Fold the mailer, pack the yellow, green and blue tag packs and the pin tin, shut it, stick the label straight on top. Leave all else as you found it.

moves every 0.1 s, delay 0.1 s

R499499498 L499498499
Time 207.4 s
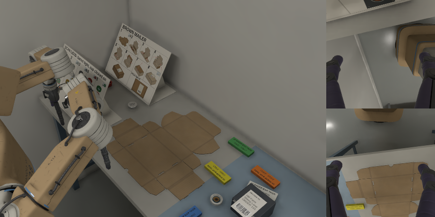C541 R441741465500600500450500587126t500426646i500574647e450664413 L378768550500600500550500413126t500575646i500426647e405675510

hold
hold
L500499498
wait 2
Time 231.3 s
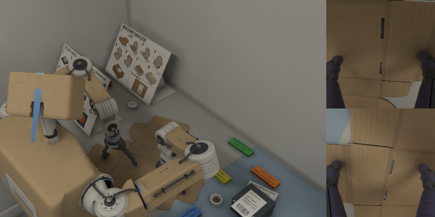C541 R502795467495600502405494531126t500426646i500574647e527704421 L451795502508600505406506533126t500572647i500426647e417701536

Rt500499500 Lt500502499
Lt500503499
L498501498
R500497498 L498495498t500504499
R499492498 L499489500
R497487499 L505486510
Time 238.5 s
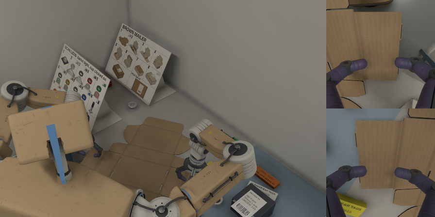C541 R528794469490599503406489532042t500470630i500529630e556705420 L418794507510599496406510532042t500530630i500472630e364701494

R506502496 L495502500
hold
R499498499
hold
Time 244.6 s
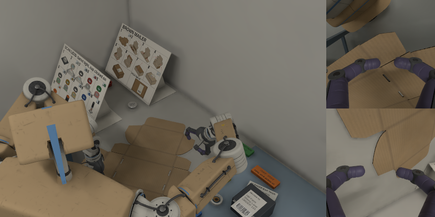C541 R531784515459581543438441552048t500468630i500532630e550709429 L436792470506600502439502579020t500529631i500493631e389691487

R496514523508504514500 L512508482497516494500t500494497i500511492
R496509514506503509500 L507505488498510496500t500498498i500501500
R497504505503502505500 L502502493499505498500
R497500500 Lt500497501
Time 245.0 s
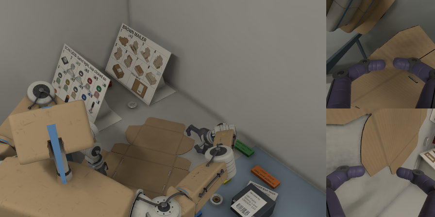C541 R531789524448568552452427548048t500468630i500532630e544722434 L441795463513599496457509590012t500528629i500499628e391696488

R498498499 Lt500499501i500498502
L499499500t500501500
Lt500504500
hold
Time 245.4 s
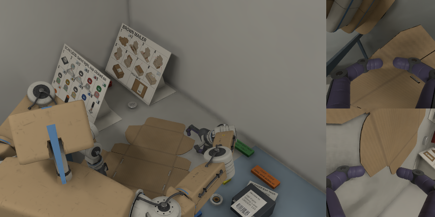C541 R530789525448567553453426548048t500468630i500532630e544723434 L441795463513599496458510590016t500528630i500496631e391696488

hold
R497498497 Lt500501501i500501499
L498499500t500495500i500512492
R497497497 Lt500502500i500501500
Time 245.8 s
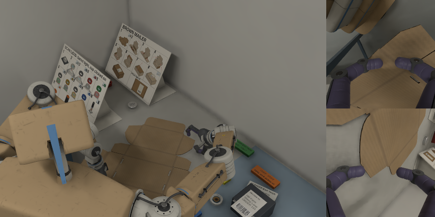C541 R530789524448567553453426548048t500468630i500532630e544723434 L441795463513599496458510590018t500530631i500496630e391696488

Lt500500499i500498501
R498498498 Li500494504
hold
hold
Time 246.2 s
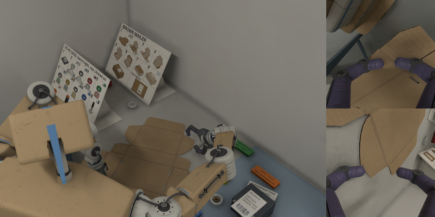C541 R530789524448567553453426548048t500468630i500532630e545723433 L441795463513599496458510590016t500530630i500497630e391696488

hold
Lt500501502i500503498
Lt500494500i500514490
Lt500485496i500522482
Lt500482492i500522480
Lt500500501i500488508
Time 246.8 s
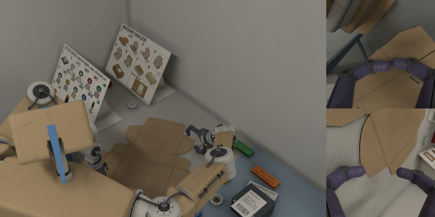C541 R530789524448567553453426548048t500468630i500532630e544723433 L441795463513599496458510590000t500522629i500510620e391696488

L500500498t500493501
L504504497500499500500t500493501
L506509497t500490499i500489508
L507512497500499500500t500492500
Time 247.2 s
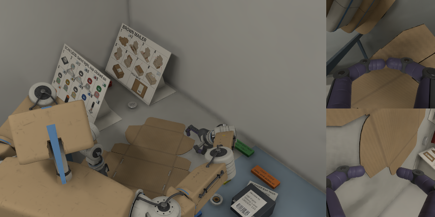C541 R530789524448567553453426548048t500468630i500532630e544723433 L442797463513599496457510590000t500515630i500498629e392697487

L505512497500499500500t500494500
L501511499t500494500
L499511499t500495500
L499511499t500498498i500505497
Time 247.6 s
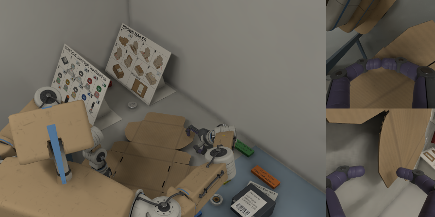C541 R530789524448567553453426548048t500468630i500532630e544723433 L444802462513599496456509589000t500508630i500495631e396702487

R497498499 L499509498t500492494i500517489
R494499500 L499506498t500487490i500526480
R488499502i500500501 Lt500484489i500527477
R481499505 Li500526479
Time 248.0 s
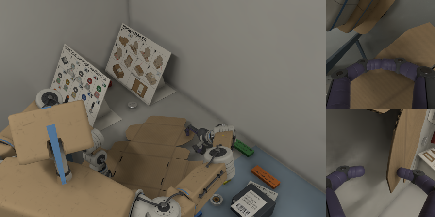C541 R528789525448567553453426548048t500468630i500532630e544723434 L444804462513599496456509589000t500507628i500496629e396704487

R478499507500499499500i500499501
R477499507
R481495506 L499500499
R488489503 L499495499
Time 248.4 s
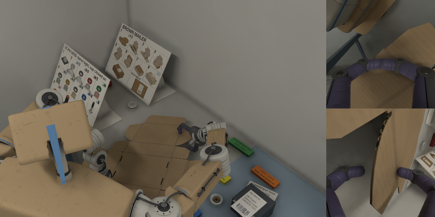C541 R520789528448567552452426548048t500468630i500532631e541723436 L444805462513599496456509589000t500507628i500497629e396704487

R495487500i500499500 L499487499t500486489i500524480e499489498
R498492498 L500478499t500489492i500519485
L504475501502499497500t500493495i500513490
Ri500500499 L512479508506497491500t500497497i500508494
